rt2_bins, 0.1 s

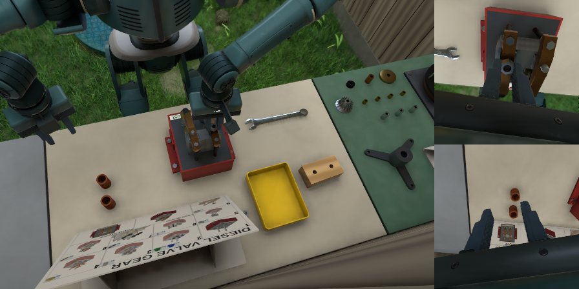R 356 -275 240, 0 -1 -100, -33 94 -1, 40. L 395 75 193, 0 0 -100, -12 -99 0, 16. Base. Camera 754 -57 881, -40 17 -90, 28 96 5

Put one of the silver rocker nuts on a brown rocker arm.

0 128 128 128 128 128 128 163 128 128 128 129 128 88 238 128 128 128
